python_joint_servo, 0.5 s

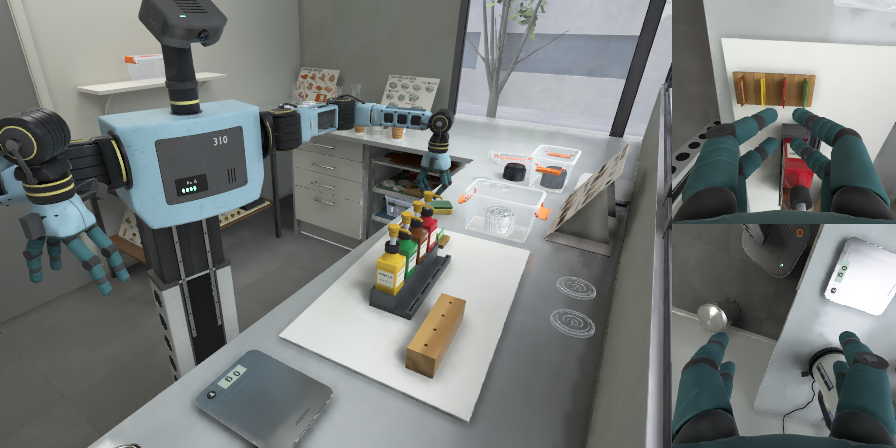R joints 105 92 -77 141 113 -108 18, 279 -299 303, 0 0 -100, 83 56 0, 112, tips 19 -66 131, 19 66 131, -19 66 131, -19 -66 131. L joints 93 112 -93 85 -89 90 -8, 251 659 178, 0 -4 -100, 94 34 -1, 14, tips 19 16 131, 19 -14 130, -19 -14 130, -19 15 130. Torso joints 821. Base. Camera 956 -350 667, -67 59 -45, 66 76 0
right.servo_j([1.837, 1.614, -1.337, 2.466, 1.969, -1.883, 0.315])
right.gripper.move(0.112)
right.move_thumb(0.019, -0.066, 0.131)
right.move_index(0.019, 0.066, 0.131)
right.move_middle(-0.019, 0.066, 0.131)
right.move_ring(-0.019, -0.066, 0.131)
left.servo_j([1.628, 1.959, -1.632, 1.477, -1.559, 1.573, -0.134])
left.gripper.move(0.014)
left.move_thumb(0.019, 0.016, 0.131)
left.move_index(0.019, -0.014, 0.130)
left.move_middle(-0.019, -0.014, 0.130)
left.move_ring(-0.019, 0.015, 0.130)
torso.move(0.821)
base.move(0.000, 0.000, 0.000)

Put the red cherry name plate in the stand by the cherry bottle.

right.servo_j([1.836, 1.615, -1.338, 2.467, 1.967, -1.883, 0.315])
left.servo_j([1.617, 1.908, -1.942, 1.432, -1.536, 1.246, -0.170])
left.gripper.move(0.017)
left.move_thumb(0.019, 0.017, 0.131)
left.move_index(0.019, -0.016, 0.131)
left.move_middle(-0.019, -0.016, 0.131)
left.move_ring(-0.019, 0.017, 0.131)
